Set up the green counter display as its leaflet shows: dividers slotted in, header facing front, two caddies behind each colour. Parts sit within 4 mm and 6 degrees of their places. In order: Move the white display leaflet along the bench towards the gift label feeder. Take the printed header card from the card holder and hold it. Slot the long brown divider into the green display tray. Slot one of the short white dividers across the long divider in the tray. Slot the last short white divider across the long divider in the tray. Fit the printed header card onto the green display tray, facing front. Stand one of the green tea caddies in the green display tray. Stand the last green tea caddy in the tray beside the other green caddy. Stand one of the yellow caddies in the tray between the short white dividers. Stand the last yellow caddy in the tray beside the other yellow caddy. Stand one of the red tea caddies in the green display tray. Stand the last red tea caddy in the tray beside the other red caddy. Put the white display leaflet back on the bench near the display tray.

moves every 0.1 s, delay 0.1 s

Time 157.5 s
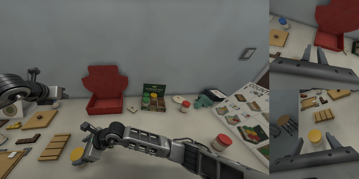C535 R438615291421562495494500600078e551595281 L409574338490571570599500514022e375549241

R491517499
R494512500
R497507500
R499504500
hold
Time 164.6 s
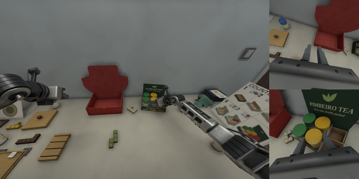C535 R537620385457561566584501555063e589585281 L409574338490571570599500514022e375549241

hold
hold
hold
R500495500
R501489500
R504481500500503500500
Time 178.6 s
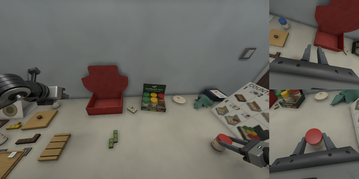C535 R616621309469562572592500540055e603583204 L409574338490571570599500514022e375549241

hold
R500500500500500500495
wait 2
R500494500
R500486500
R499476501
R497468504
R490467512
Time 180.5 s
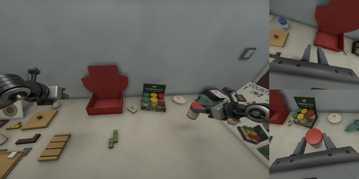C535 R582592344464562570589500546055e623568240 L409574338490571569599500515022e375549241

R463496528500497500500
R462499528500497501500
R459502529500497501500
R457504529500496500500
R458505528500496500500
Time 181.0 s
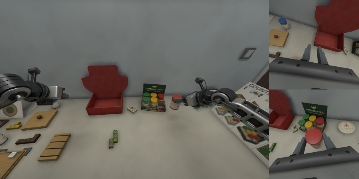C535 R563591358460562568586500550055e618571258 L409574338489571569599500515022e375549241

R466505522501496500500
R477504515
R488502508500499500500
hold
hold
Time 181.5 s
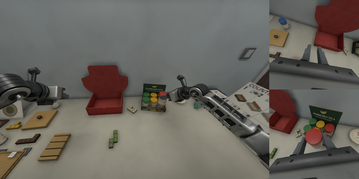C535 R547593368457562566584500555055e605579272 L409574338490571570599500514022e375549241

hold
hold
R502500505
R505500512
R508501521
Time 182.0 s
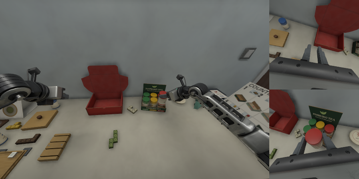C535 R548593370457562566584500555055e605579272 L409574338490571570599500514022e375549241

R511503527
R510509525
R509516519
R505521511
R502523505
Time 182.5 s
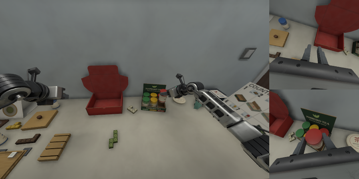C535 R553600382457562566584500555055e599579279 L409574338490571569599500514022e375549241

R500521501
R500516500
R501510500
R500505500
R500502499
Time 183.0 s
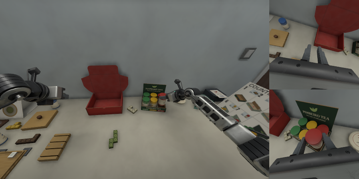C535 R553608383457562566584500555055e598581278 L409574338490571570599500514022e375549241

hold
hold
hold
R500503500
R500508500
R499516500
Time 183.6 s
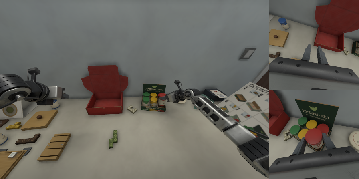C535 R553610383457562566584500555055e598582278 L409574338490571570599500514022e375549241

R500520500
R500520500
R500518500
R500513500
R500507500500500500510
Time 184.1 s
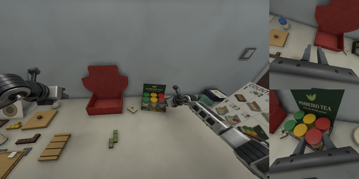C535 R553620383457562566584500555055e595584277 L409574338490571570599500514022e375549241

R500503500500500500505
hold
hold
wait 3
R500495500
R500490500
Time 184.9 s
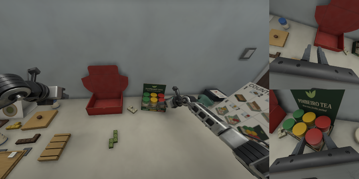C535 R553620383457562566584500555060e595584277 L409574338490571570599500514022e375549241

R502481500
R505473499499500499500
R511466496497500498500e511489502
R518463494496500498504
R525463491496500498500
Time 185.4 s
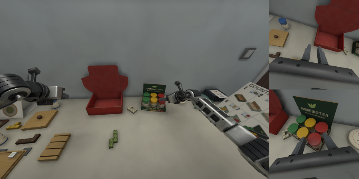C535 R555608382458564565584500555060e599581277 L409574338490571569599500514022e375549241

R529464490496500498500
R530466490497500498500
R527470491497500498500
R520478493
R513486496498500499500
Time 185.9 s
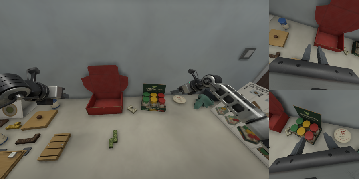C535 R570589377461570560584500554064e609570276 L409574338490571570599500514022e375549241

R506494498
R501498500500500500500
R500501500
hold
hold
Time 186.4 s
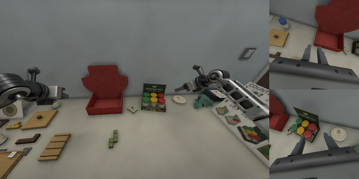C535 R574585376461571559584500554064e610568276 L409574338490571570599500514022e375549241

hold
B499500502
B498500509
B496500519
B494500529
R498499500 L499500499 B492500537
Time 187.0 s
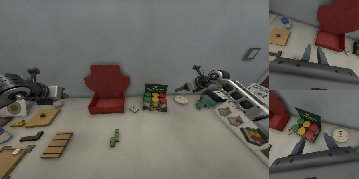C535 R574586376461571559584500554064e610568277 L409574338490571569599500514022e375549239

B490499546
R499500500 L499500500 B488499554
B487499561
R499500500 L499500499 B486499566
B485499571
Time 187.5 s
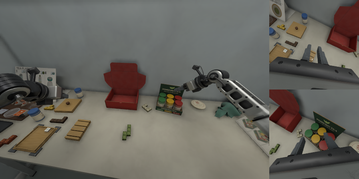C535 R573585376461571559584500555064e609568278 L409574338490571570599500514022e374549237

B484499575
B483499577
B483499578
R500500500 B483499579
L500500500 B483499578
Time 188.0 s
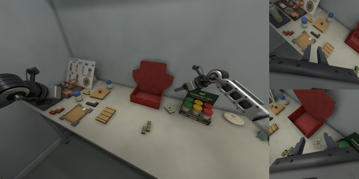C535 R573585376462571559584500554064e610568276 L409574337490571570599500514022e375549241

B484499575
B485499571
B486499566
B487499561
B488499554
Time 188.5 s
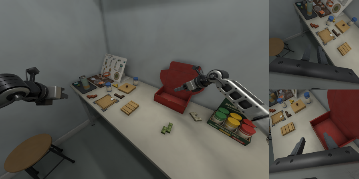C535 R573586376462571559584500554064e609568278 L409574337490571570599500514022e374548237

R501500500 B490500546
L501500501 B492500538
R501500500 B494500529
B496500519
R502500499 B498500509
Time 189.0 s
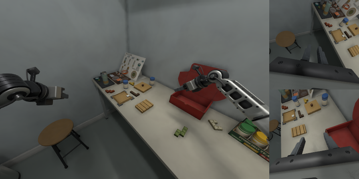C535 R573585376462571559584500554064e610568276 L409574338490571570599500514022e375549240

L501500501 B495500502
B486500500
B473500500
B461500501
B450500501
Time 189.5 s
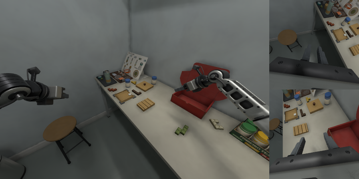C535 R574586375462571559584500554064e611567275 L409574338490571569599500514022e375549241

B443500501
B440500500
B439500500
B442500501
B447500501
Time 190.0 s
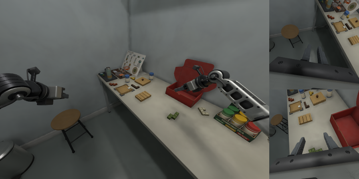C535 R574585376461571559584500554064e611568273 L409574338490571570599500514022e375549238

B456500500
B467500500
B479500501
B492500500
B501500495
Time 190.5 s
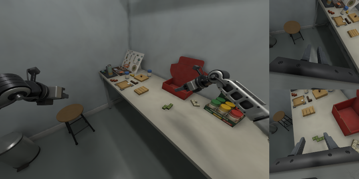C534 R574585376461570560584500554064e611568276 L409573338490571570599500514022e375549242

L500501502 B504500487
B505500477
R501499499 L501499500 B506500467
R502500500 B508499459
L501500501 B510499451
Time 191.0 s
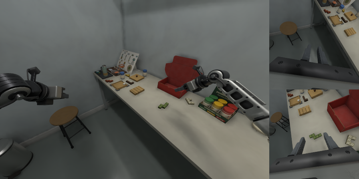C535 R574585376462571560584500554064e612568274 L409574338490571570599500514022e375549244

R501501500 B511499444
L501500500 B512500438
B514499432
R500500500 B515499428
R501500500 L501500501 B516499424
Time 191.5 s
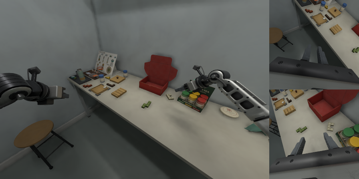C535 R574585376462571559584500554064e611568276 L410573338490571570599500514022e375549242

B516499422
B516499421
B516499421
B516499422
B516499425
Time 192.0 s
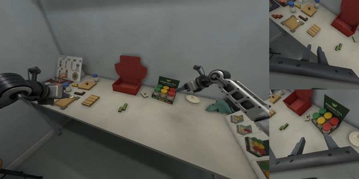C535 R574585375461571559584500554064e611567275 L410574338490571569599500514022e375549242

B515499428
B514499432
B513499438
B512499445
B510499452
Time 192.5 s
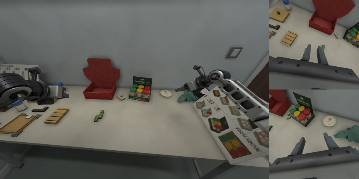C535 R574585375461571559584500555064e612567274 L410573338490571569599500515022e376549245

R499500500 L499500499 B508500460
R499500500 B506500468
B505500477
B503500487
R499500501 L499500499
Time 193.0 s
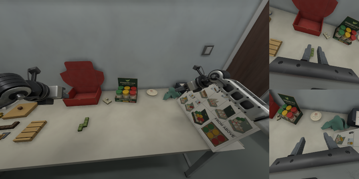C535 R574585375461571559584500555064e611567275 L409573338490571569599500514022e375549242

hold
hold
hold
R506496499499501501500
R512491497499502502500
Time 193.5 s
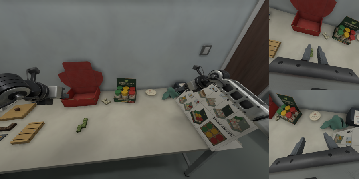C535 R574585376461571559584500554064e610568276 L409573338490571570599500514022e375549241

R522483494498504504500
R530477491496505506500
R535472490495506507500
R536470490495507508500
R538470490495507508500
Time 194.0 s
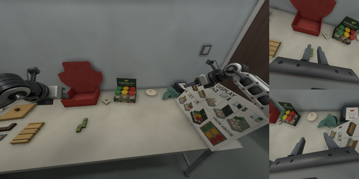C535 R587575372460571558587510547064e615562273 L409573338490571570599500514022e375549241

R539470490495507507500
R539473490495507507500
R540476489495507508500
R543481488495507509500
R545487488495508509500
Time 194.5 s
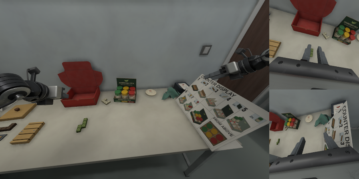C535 R611558366457570557590530532064e620551271 L409574338490571570599500514022e375549241

R545497488494508508500
R544506489494508508500
R540514490495508508500
R534520491495507506500
R524518494496504504500
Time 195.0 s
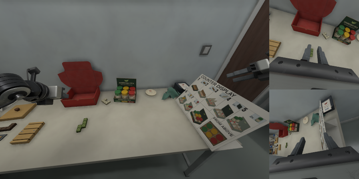C535 R635560360454568557587547515064e620545274 L409573338490571570599500514022e375549241

R515512497498503503500
R507506498
hold
hold
hold
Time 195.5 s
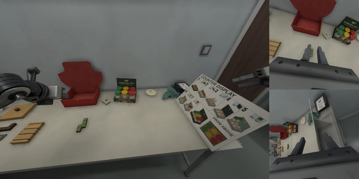C535 R640565358453568556586550510064e619544275 L409573338490571570599500514022e375549241

R499504501
R497509503
R494514505
R492518506
R490520506
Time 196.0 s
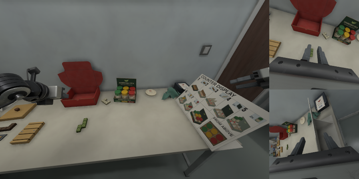C535 R639569360454568556586550510064e619548274 L409573338490571570599500514022e375549241

R489519506
R490517506
R492514505
R494510503
R496506502
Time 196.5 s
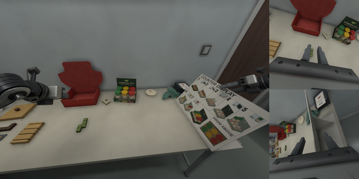C535 R633579363454568556586550510064e618553273 L409573338490571570599500514022e375549241

R498503501
hold
R500500500500500500460
R500500500500500500460
R500500500500500500460
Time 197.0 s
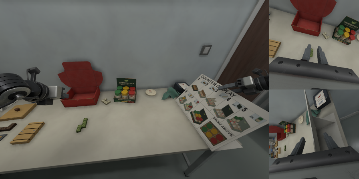C535 R633580363453568557586550510046e618553273 L409573338490571570599500514022e375549241

R500500500500500500469
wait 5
R500500500500500500500
hold
hold
R500499500
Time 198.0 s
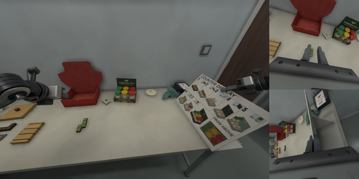C535 R633580363454568557586550510003e618553273 L409573338490571570599500514022e375549241

R500497500
R499492499500499500500
R496486496500497500500e499499500
R490480491500495501500
R484477487500492501500
R478476482501489501500
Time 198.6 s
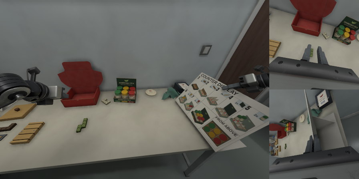C535 R630575361452569554586550514003e619553272 L409573338490571569599500514022e375549241

R473477478501486500500
R470480474500484500500
R469483473500483501500
R468488472500483501500
R468491472500483501500
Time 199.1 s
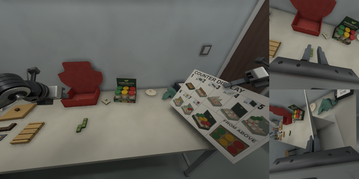C535 R616564349439569540579549536003e623551265 L409574338490571569599500514022e375549241

R469494472500483501500
R471495474500483500500
R475497477500486500500e504496491
R480497482500489501500e504494491
R487497487499492501500
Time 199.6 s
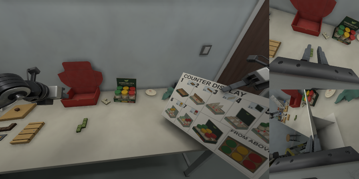C535 R600561334430569519564549559003e625551258 L409574338490571569599500514022e375549241

R492499492499495500500
R496499496
R499499499500500501500
hold
hold
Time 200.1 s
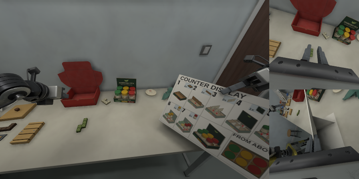C535 R596560330428569513559550564003e626550257 L409573338490571570599500514022e375549241

B500500501
B500500506
B500500515
B500500526
R499499500 L499500499 B500500536
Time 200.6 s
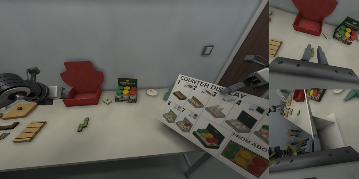C535 R596560331428568513559550563003e626550257 L409573338490571570599500514022e375549241

B500500545
R499499500 B500500554
L499500500 B500500561
R499499500 B500500567
R499499500500499501500 L499500499 B500500572
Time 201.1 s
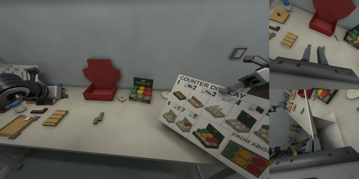C535 R595560331428568513559550563003e625550261 L409573337490571570599500514022e374549237

B500500576
B500500577
B500500577
B500500576
B500500573
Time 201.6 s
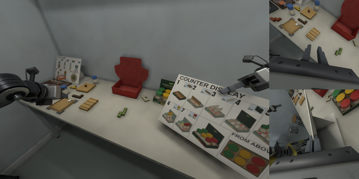C535 R595560331428568513558550564003e626550258 L409573337490571570599500514022e375548241

B500500569
B500500563
B500500556
B500500548
R501499499 L500500501 B500500540
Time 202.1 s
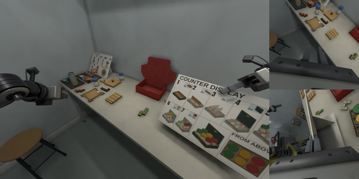C535 R595560331428568513558550564003e626550258 L409573337490571570599500514022e375548241

L501500501 B500500530
B500500519
R501500499499501500500 B500500508
R501500498 L501500500
hold
